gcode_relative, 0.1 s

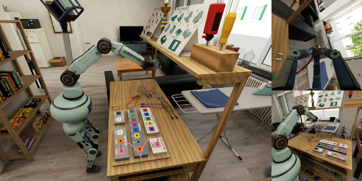R 770 145 1180, 68 68 -28, 71 -51 47, 6, tips 0 -12 145, 6 4 144, -11 7 145. Base. Camera 356 -1007 1580, 14 85 -50, 99 -16 0

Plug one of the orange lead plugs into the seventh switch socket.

G91 G1 X0.4 Y0.2 Z-0.3 A0.0 B0.0 C0.0 S0.0
